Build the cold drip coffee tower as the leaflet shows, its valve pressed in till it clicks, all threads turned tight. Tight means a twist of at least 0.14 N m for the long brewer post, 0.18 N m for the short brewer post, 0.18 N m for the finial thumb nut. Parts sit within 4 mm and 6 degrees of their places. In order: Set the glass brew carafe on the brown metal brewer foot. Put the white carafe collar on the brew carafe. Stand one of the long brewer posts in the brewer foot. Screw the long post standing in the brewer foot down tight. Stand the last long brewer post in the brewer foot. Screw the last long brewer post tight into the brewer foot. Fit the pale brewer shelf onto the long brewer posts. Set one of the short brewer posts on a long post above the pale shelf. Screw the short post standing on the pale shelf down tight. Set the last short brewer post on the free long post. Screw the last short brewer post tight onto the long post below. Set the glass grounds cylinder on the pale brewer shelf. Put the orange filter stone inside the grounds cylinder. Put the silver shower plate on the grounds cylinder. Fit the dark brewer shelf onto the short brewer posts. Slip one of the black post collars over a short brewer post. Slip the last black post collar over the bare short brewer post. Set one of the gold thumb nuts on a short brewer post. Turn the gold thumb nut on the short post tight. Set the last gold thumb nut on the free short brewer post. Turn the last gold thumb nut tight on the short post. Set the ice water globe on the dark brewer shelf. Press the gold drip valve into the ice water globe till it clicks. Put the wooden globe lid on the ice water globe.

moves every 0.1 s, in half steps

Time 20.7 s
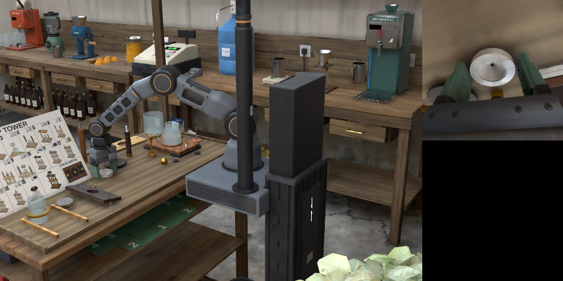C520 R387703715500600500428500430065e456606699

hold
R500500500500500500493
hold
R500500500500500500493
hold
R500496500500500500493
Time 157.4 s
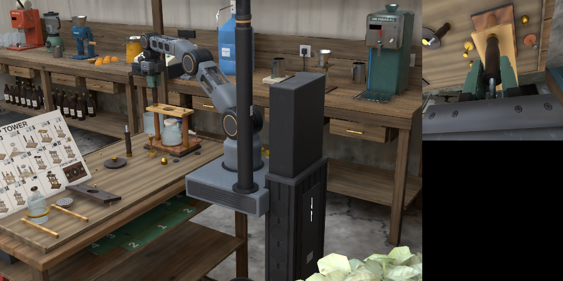C520 R433636801500600500566500575023e484598734

hold
R500498500499500502510
R500498500499498502500
R500498500499488502500
R500498500500474500500
R500500500500440500500
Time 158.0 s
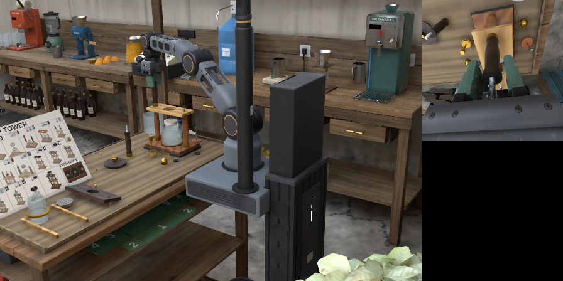C520 R433635801500600500554500584033e484598735

R498502499500408500500
R500502500500394500500
R500500500500390500500
R500500500499390502500
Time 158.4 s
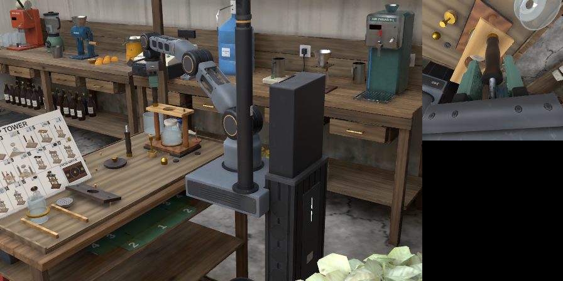C520 R433636801500600500490500599033e484598735

R500500500499390502500
R500500500502390501500
R500500500502390501500
R501500498500390500500
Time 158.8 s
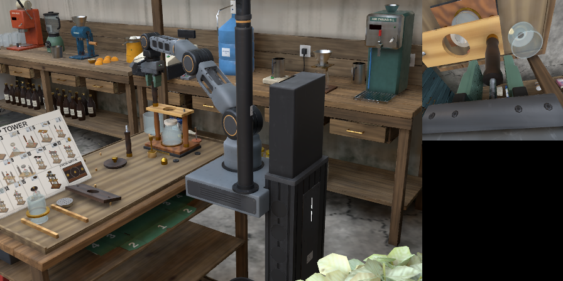C520 R432636801500600500415500553033e484598734

R502500501500390500500
R500500500502390501500
R500500500502398501500
R500498500500434500500
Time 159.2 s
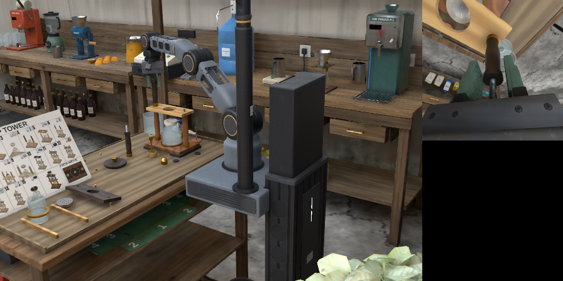C520 R433636801499600500402500482033e484597734

R500500500
hold
hold
R500500500500500500467
R500500500500502500500
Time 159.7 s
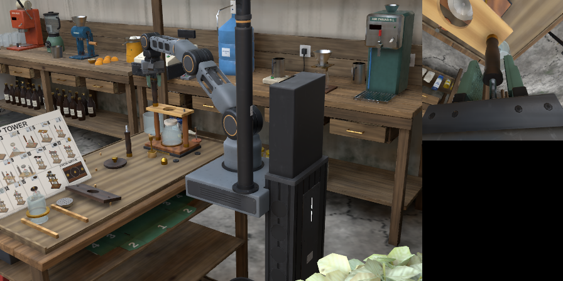C520 R433636801500600500403500477033e484598734

R500500500500512500500
R500500500500526500500
R500500500500554500500
R500500500500582500500
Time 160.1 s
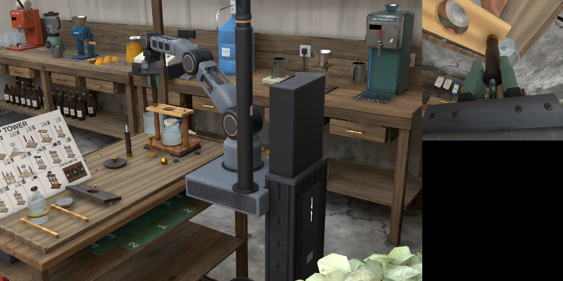C520 R432636801500600500400500506024e484597734

R500500500500596500500
R502500501498598499500
R502500501498598499500
R502500501498598499500
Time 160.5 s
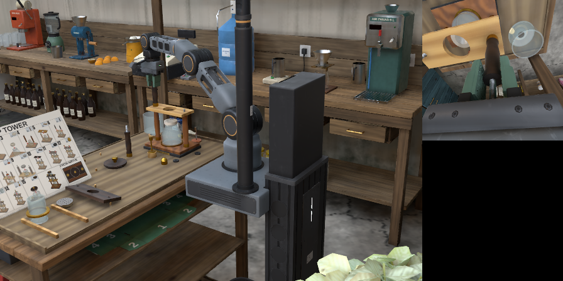C520 R432636801500600500429500570024e484597734

R502500501498598499500
R503500499498598499500
R503500499498598499500
R503500499498598499500
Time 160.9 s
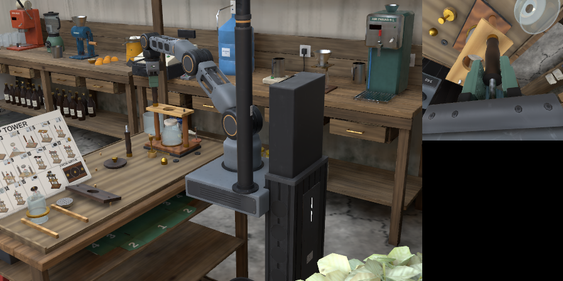C520 R432636801500600500491500600025e484598734

R503500499500600500500
R501500498500594500500
R498500499500560500500
hold
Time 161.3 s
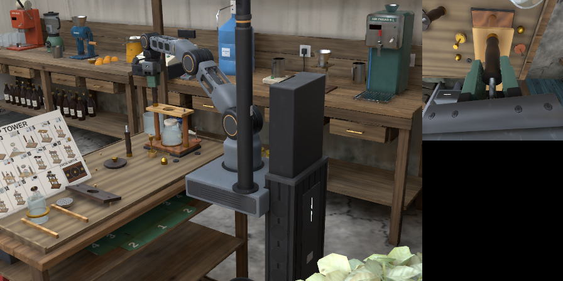C520 R433636801500600500540500591024e484597734

hold
R500500500500504500500
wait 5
R500502500
hold
hold
R500502500500502500520
hold
hold
hold
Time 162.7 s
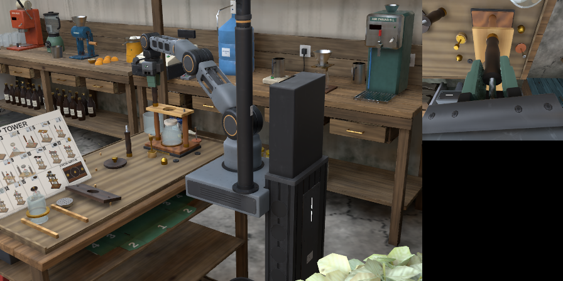C520 R433636801500600501542499591024e484597734

hold
hold
hold
hold
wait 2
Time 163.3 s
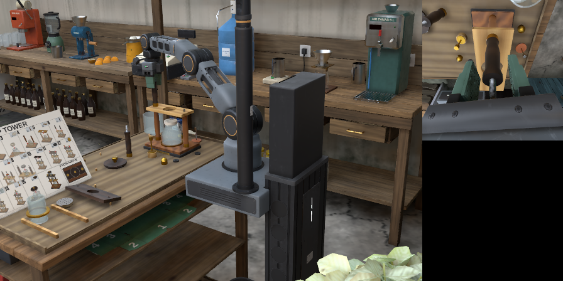C520 R433636801500600501543499590044e484597734

R500494500
R500482500e499484502
R500466500e499468502
R500458500e499458502
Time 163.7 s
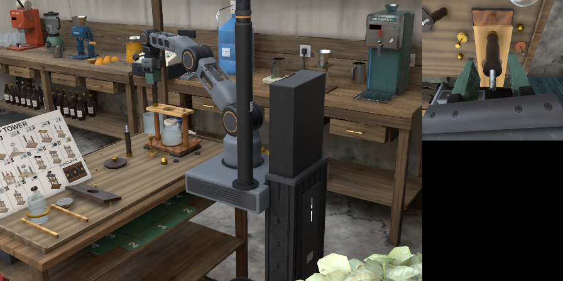C520 R433631801500600501543499590044e484594734

R500462500e500458500
R500474500e500468500
R500490500e500486500
hold
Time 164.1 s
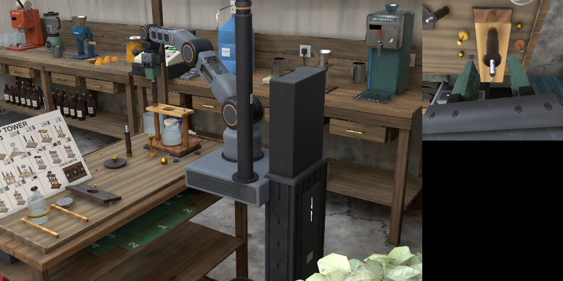C520 R433627801500600500543500590044e484588734

hold
hold
R500484500500494500500
R497466497500486500500
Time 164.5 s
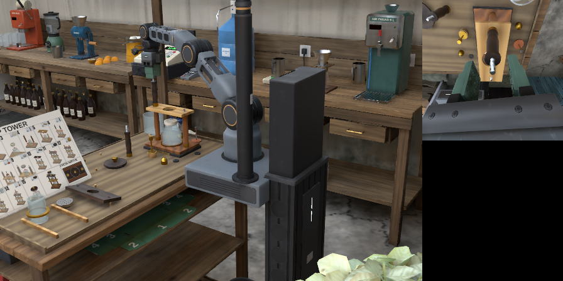C520 R432624801500600500540499591044e484588734

R487450484500464500500
R476446470500442500500
R465478459500426500500
R460520455500420500500
